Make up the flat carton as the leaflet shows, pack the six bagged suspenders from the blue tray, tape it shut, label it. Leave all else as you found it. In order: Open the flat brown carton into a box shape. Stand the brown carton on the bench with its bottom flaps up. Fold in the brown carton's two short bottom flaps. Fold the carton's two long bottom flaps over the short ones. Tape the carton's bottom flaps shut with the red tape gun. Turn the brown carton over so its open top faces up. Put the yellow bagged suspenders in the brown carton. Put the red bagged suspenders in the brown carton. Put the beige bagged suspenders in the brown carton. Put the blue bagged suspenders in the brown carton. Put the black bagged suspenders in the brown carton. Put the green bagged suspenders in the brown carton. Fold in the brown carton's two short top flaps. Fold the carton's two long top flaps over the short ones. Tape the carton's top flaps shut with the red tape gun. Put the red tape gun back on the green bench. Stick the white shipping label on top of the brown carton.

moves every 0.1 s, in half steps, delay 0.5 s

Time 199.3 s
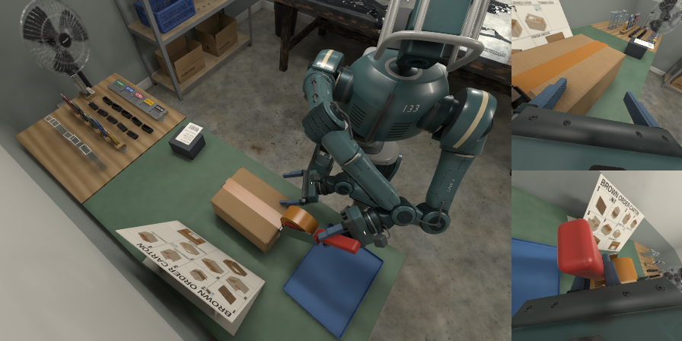C559 R541680298413545479450423540022e539620353 L520710355409540513516504599105e638701322

R462472527489502485500
R463474526491502486500
R474482517497502494500
R483494509502502504500
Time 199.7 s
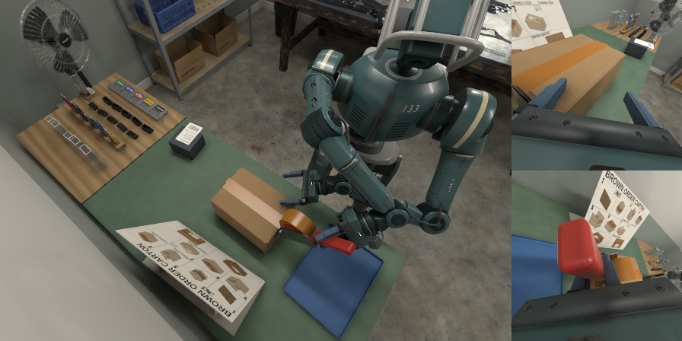C559 R540686298414547478448425541022e538623352 L520710355409540513516504599105e638701322

R490498505
hold
R493498502
R505488491507502510500
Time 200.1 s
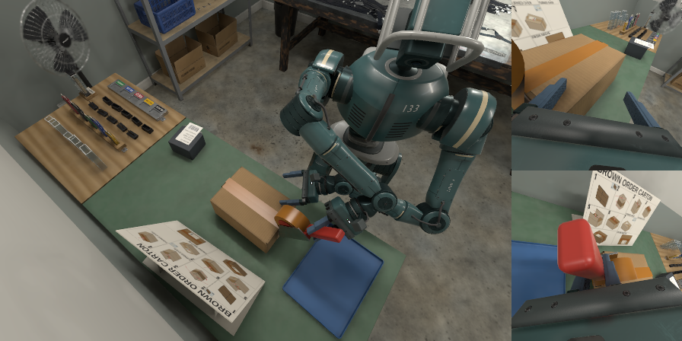C559 R534681303422556472438439549022e525616358 L520710355409540513516504599105e638701322

R516472482
R512440487504500504500
R497412500499498499500
R477402514500498497500e472436542
R464410521506498497500e477426552
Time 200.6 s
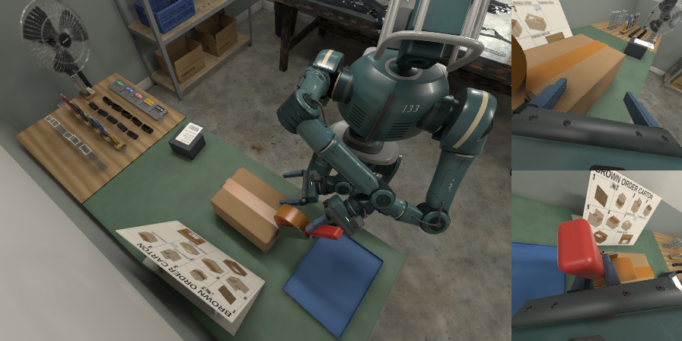C559 R534681303423556471438440550022e524615359 L520710355409540513516504599105e638701322

R441434532516496501500e464438557
R419460547526494505500e445460560 L503532497
R403480555531494504500e432476562 L503524497
R402486557530494503500e432484565 L504512498
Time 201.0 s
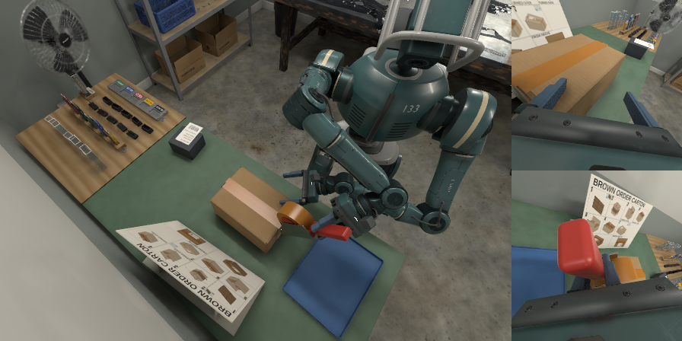C559 R536670302421555473439437549022e526611360 L520710355409540513516504599105e638701322

R405492556530492503500e433490567 L508486497
R405496559531492501500e436496566 L514462494507500493496
R405500559531492501500e442500566 L528448482503502494500
R406502561531492501500e446504567 L548456468501502493493
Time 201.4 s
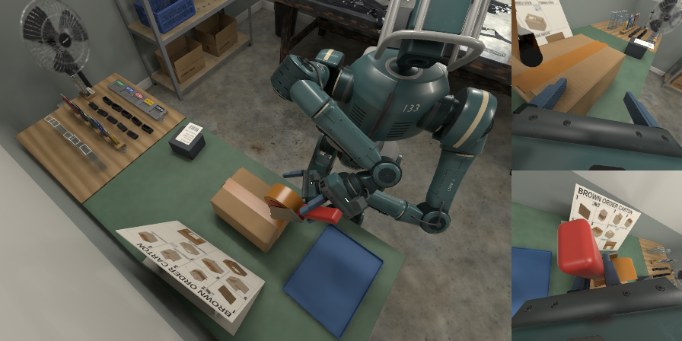C559 R525655309422558476437434541022e517599372 L520710355409540513516504599105e638701322

R408506559531492501500e450510566 L570464453500502492500e557448447
R408510559531492501500e453514566 L581466444498502490494
R408514559530492500500e457518564 L587468438498502490500
R408518559531492499500e462520563 L587470438498504490494
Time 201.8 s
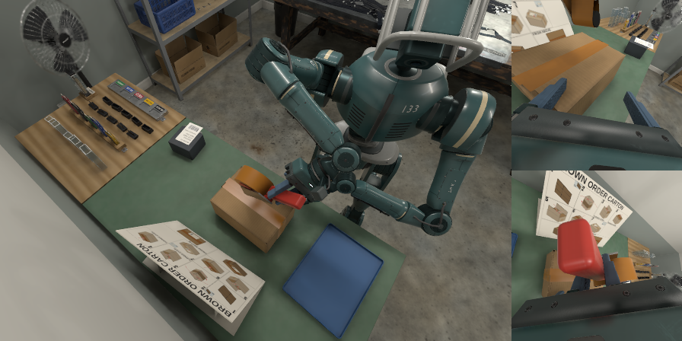C559 R504654321423562485436427522022e503597386 L522706354411543514515501599101e638699319

R409522558531492499500e460534561 L587470438498504490500
R409526558531492499500e457550558 L588468437498502490493
R409530558530492497500e457560558 L588468437498502490500
R410530556530490497500e464558554 L587466438498504490494
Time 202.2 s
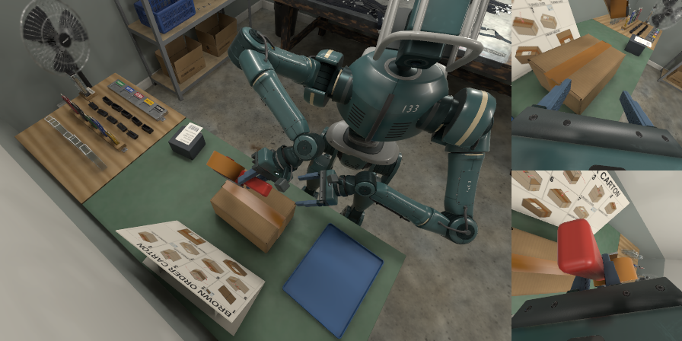C559 R484656334424565493435424502022e492599401 L535698345414548514516500599088e649689309

R413536556531490496500e471558549 L587466438498504490500
R415542555531490496500e476558543 L588468437498502490494
R417546555529492494500e480558539 L588468437498502490500
R419548553529490494500e486552533 L588468437498504490497
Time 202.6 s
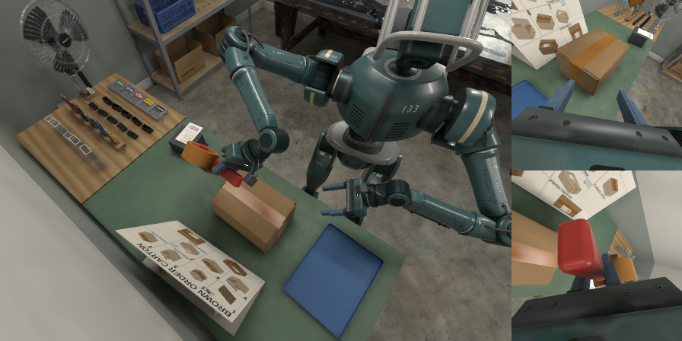C559 R465661346426568502433428482022e483606414 L553691332418555515518500598075e668674303

R421554550529490494500e490548526 L588468437498504490500
R423558549528490493500e492542517 L589468435498502490500
R427564544528490493500e493540510 L588466437498502490500
R431570543528490493500 L584468441498502490500
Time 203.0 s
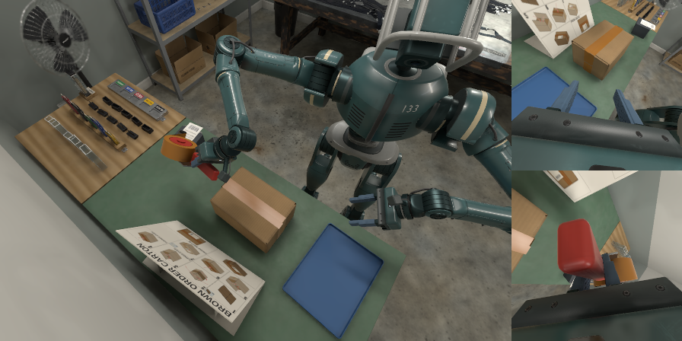C559 R449668357429569510432436464022e476619426 L569685321422560516520500598065e688661306

R437578540528490493500 L560478458498502493500
R441580538527488492500 L533490476498502496500
R445584534528488490500e496536475 L511498491
R450590530526490489500e497538465 L503500497
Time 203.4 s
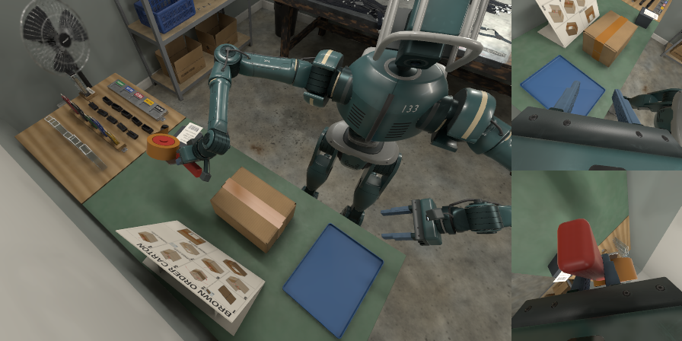C559 R429681369433571520432451446022e474630432 L590677307427567516522500598060e702652314

R457596526526490489500
R464596521525488490500
R474592517522490491500
R479584514519492491500
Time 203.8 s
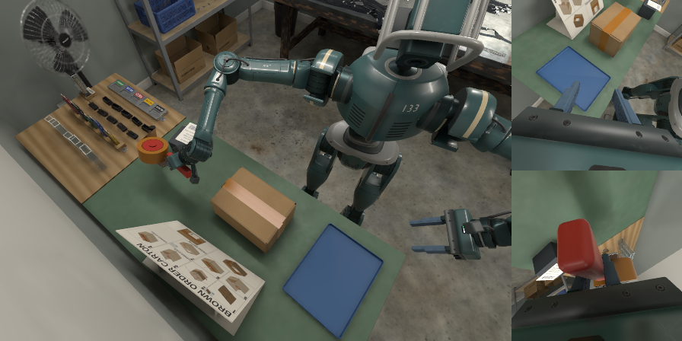C559 R415697379436571528434468432022e473636431 L603672298431570516523500597060e707648319

R486568506515494495500
R493550502508496500500
R500538497504498501500
R501532499
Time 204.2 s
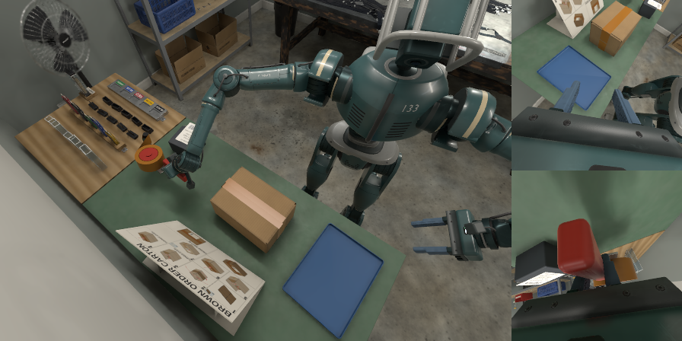C559 R406717385441571537437488423022e473644422 L603672298431571516523500597060e707648319

R501528499
R500526500499500501524
R501516499
hold
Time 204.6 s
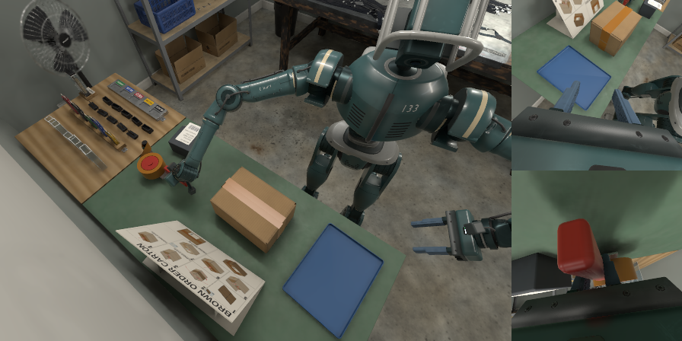C559 R402732388443571542440500420022e474653413 L603672298431571516523500597060e707648319

hold
hold
hold
R500500500
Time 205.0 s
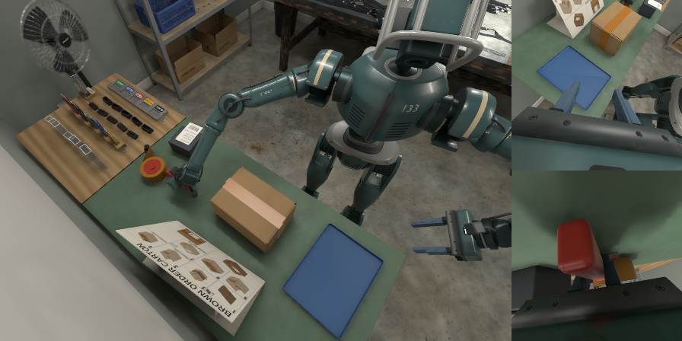C559 R402738388443571542441501419022e476658410 L603672298431571516523500597060e707648319

hold
hold
hold
hold
hold
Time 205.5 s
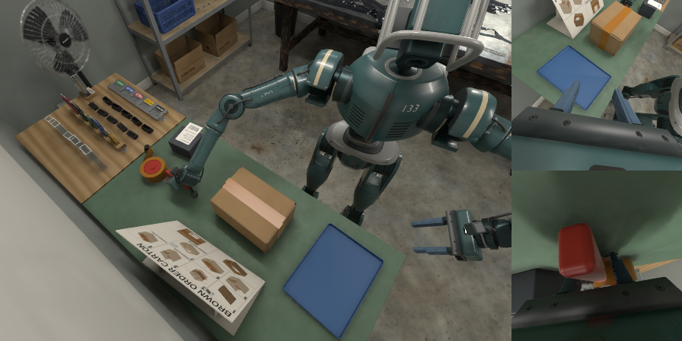C559 R402739388443571542441500419046e476658410 L603673298431571516523500597060e707648319

R500498500
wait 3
R501460499493500493500 L475506504501500501487
R504422498485502486500 L449514508500502503473
R509420505473512491500 L435516511502502504500
R515446511465522500497 L437516510502502504473
R519468518457530509500 L437516510
R521478519451534512500 L438516511500502503480
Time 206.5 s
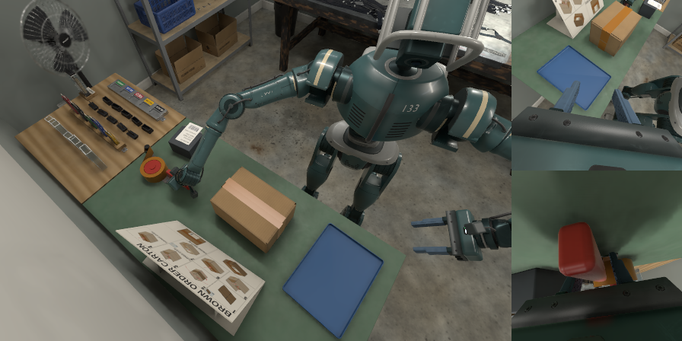C559 R402739388443571542441500419046e476658410 L603672298431571516523500597060e707648319

R521482522449538511500 L438514511500500506500
R522482523451538509500 L435516511500500506489
R524484522451538506500 L424520512502502504500
R521484522449540505497 L417520513502502504500
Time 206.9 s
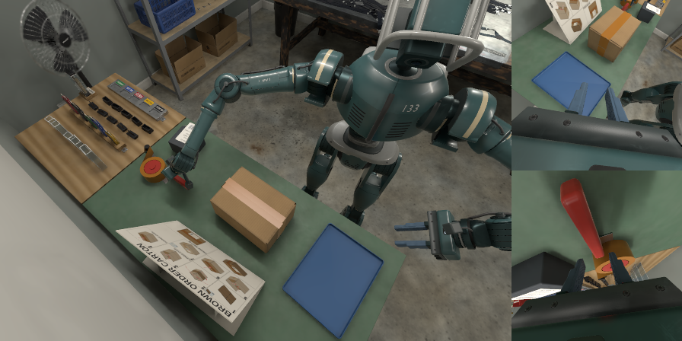C559 R404725389449580532435489425043e473647424 L591675299430569518524500597029e699653312

R521482522449540502500 L442514510502502504500
R522482520452540499500 L475506504
R524480522452540496500
R524482522450540495497
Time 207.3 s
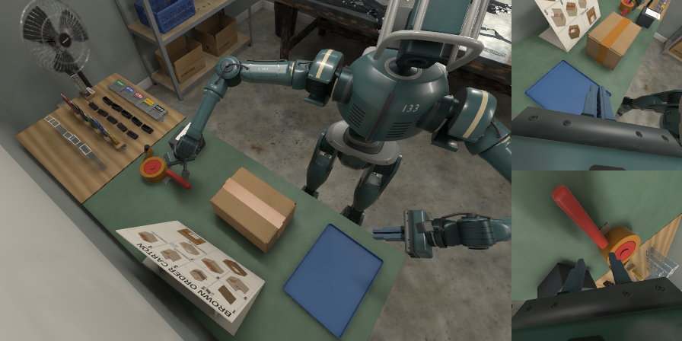C559 R409721393449585516421461454043e474645442 L578679302428566519525500597000e689657306

R522484523450540492500e538508562
R524482522451540488500e538514559
R524480522453538486500e541516556
R524482522454538485497e542518552
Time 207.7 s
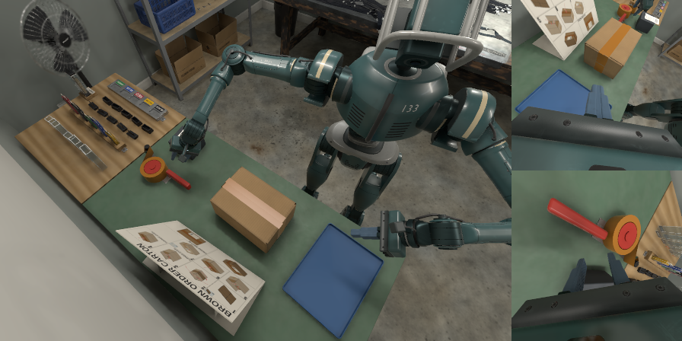C559 R414718397449586499414449494040e479645457 L566682304426564521527499596000e679661302

R524482522453538484500e545514552
R524482522452538481500e544516546
R522480523454538477500e544522541
R524478522455536475500
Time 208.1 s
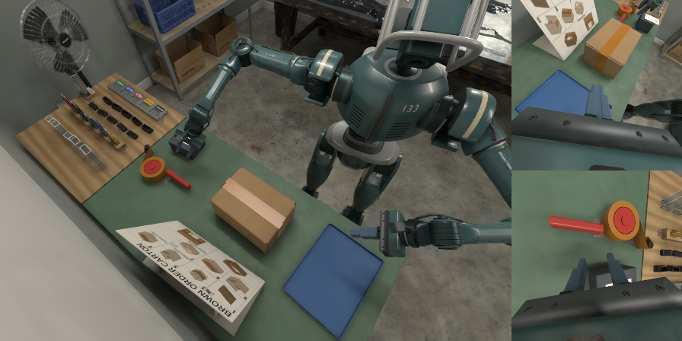C559 R419714402451586483416460537037e486646471 L566682304426564521527500596000e679661302

R525482523455534472500
R524480522456534471497
R524480522458534469500
R525480523458532466500e543528524
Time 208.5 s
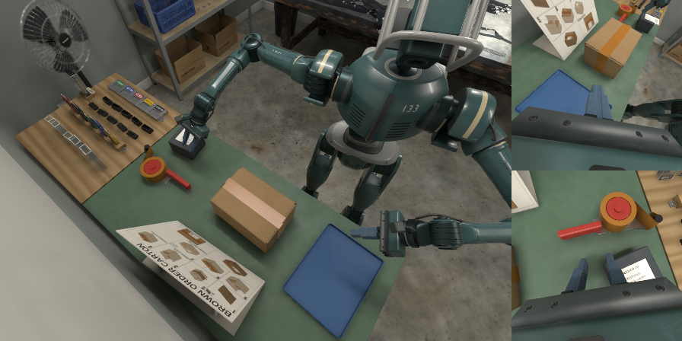C559 R423711406454583469426483565034e496649481 L566682303426564521527500596000e679661302

R525480523457532464500e543532521
R525478523459530462500e539528517
R524478522460530461500e536522514
R525480523461528459500e536524511
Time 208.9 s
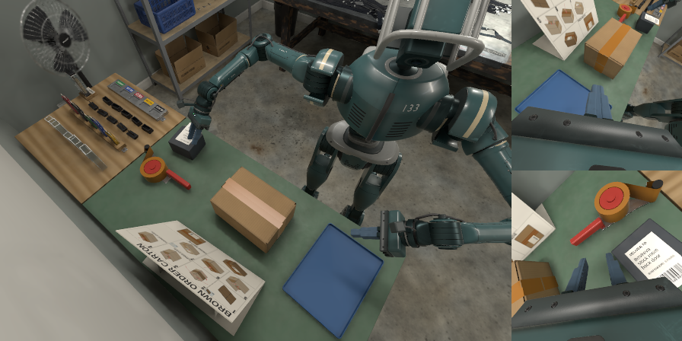C559 R429706411460577451449526582034e505654489 L566682303426564521527500596000e679661302

R525480523463526458500e533524508
R524480522467524459500e529518507
R515488514479514473500
hold
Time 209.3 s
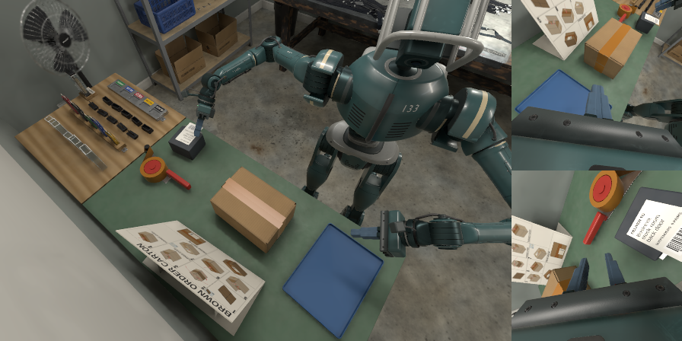C559 R434701416466570437480560577031e514660493 L566682303426564521527500596000e679661302

R500500500499500499500
hold
B500499499
B500495494
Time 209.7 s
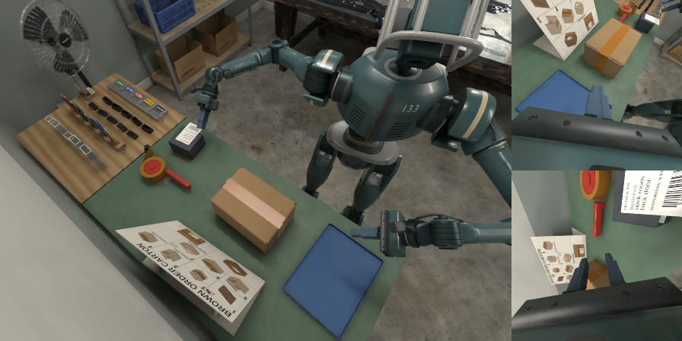C559 R439697420472560426515579559031e522664496 L566682303426564521527500596000e679661302

B499488486
B499479476
B498473469
B498470466
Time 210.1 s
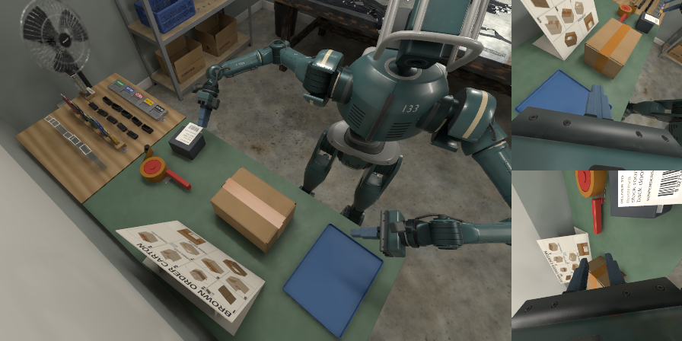C559 R440696421473559424520581555031e522665496 L566682303426564521527500596000e679661302

B498471467
B499475471
B499482479
B499491489
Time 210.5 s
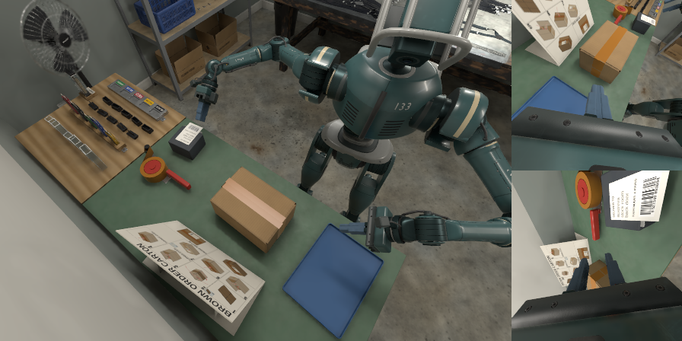C559 R437696429470559425522581555031e522665501 L559682307427564524530500595000e671661302

hold
hold
hold
hold
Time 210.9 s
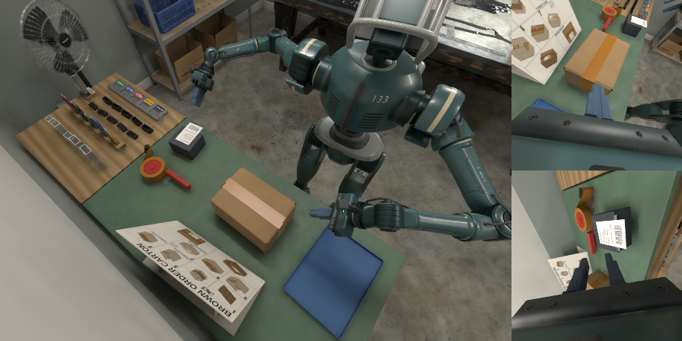C559 R428697454463559428528581552031e521665515 L537682320430565531540500592000e650661302

hold
hold
R497538494
R491576492
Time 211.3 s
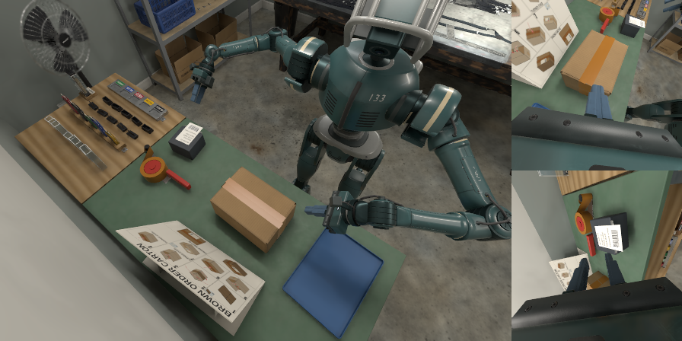C559 R428696456462559429528581552031e521665518 L535682321430564532541500591000e646661303

R488594489500502500500e489536485
R487590488e486538482
R488574484e485530484
R486554479e481520485
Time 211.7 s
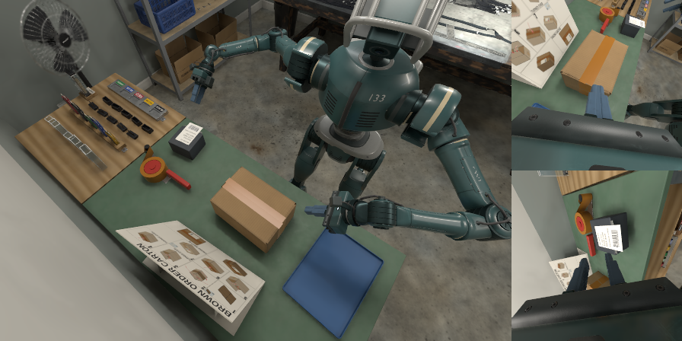C559 R428697456462559429528581552031e521665518 L535682321430564532541500591000e646661303

R483536474e477514487
R483522471
R489512479
hold
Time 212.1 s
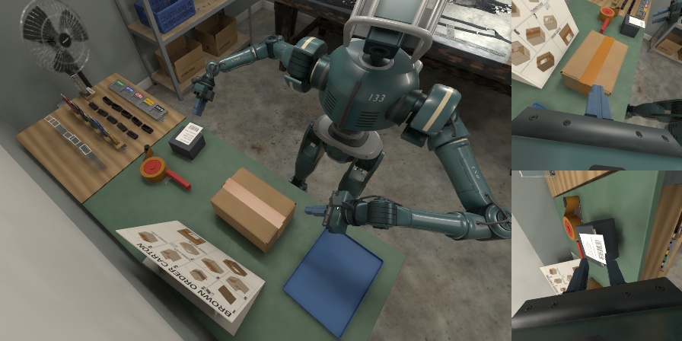C559 R426716454461559429528581552031e519671515 L535682322430564532541500591000e646661303

hold
R501498501500500500469
hold
hold
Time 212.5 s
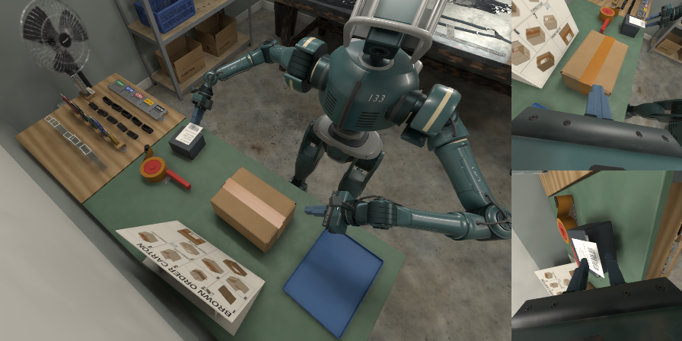C559 R422723448461559429528581552031e514674512 L535682322430564532541500591000e646661303

hold
hold
hold
hold
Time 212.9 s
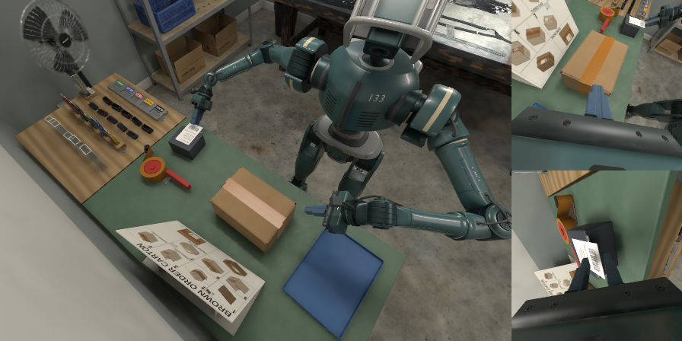C559 R422723448461559429528581552022e513674512 L535682322430564532541500591000e646661303

hold
R503498506 L470526524
R506484511 L440552548
R511478518 L426564563
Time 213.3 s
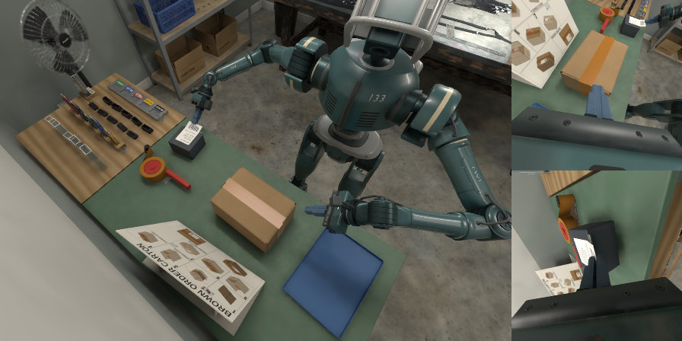C559 R422722448461558429528581551002e513674512 L535682322430564532541500591000e646661303

R514468526 L432558560500498500500
R511448518 L451542545
R509438514e513478512 L470528524
R509432514e515480511 L488512508
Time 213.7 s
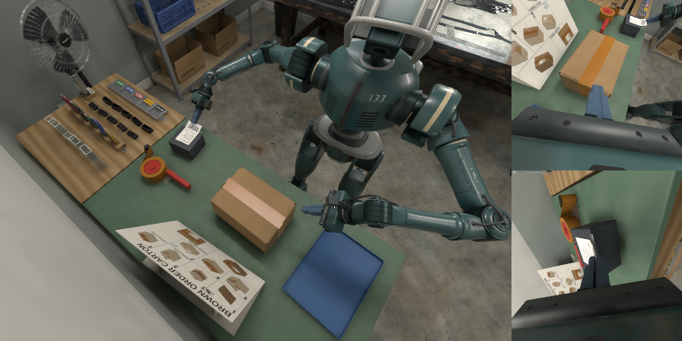C559 R422720447461557428527582550001e513675512 L531686325430564532541499591000e644662303

R511432515e515480511
R512432511500498500500e507478510
R515430498500492500500e507478510 L500500500
R530438468500482497500e493478505
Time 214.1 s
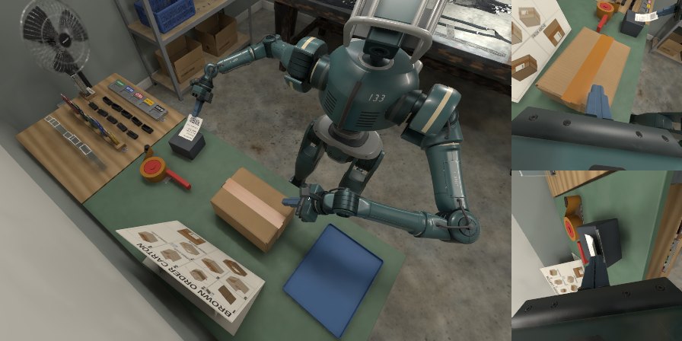C559 R424712452461559429528581552000e516670515 L519696335430564532541499591000e630669303

R544448437501472496500e477482498
R553462416501464496500e466486493
R558470407501460496500e460488490 L500500500
R561476404500460494500e456490486
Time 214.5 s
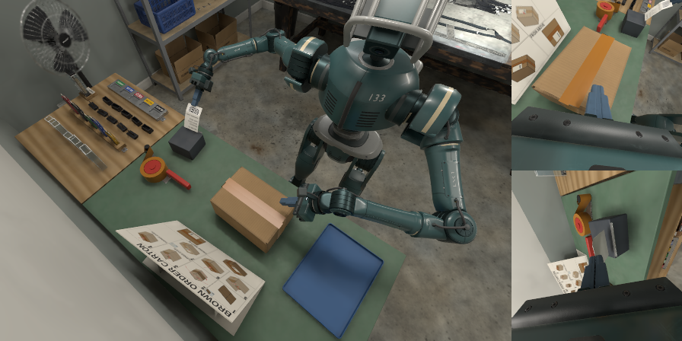C559 R427698455462559429528581552000e519666517 L518697336430564531541499591000e629670304

R562480402498460496500e453490484
R562486402497462497500e447488478
R565490402496460496500e444488476
R564490404493460496500e439488469
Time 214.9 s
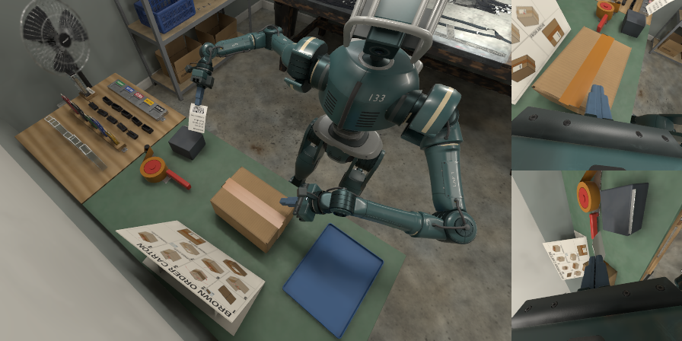C559 R436688441479561423518579558000e515662518 L518697336430564531540499591000e628670304

R562494405493462496500e436484463
R564496404493462496500e430480455
R564498404490462496500
R562500405488462495500
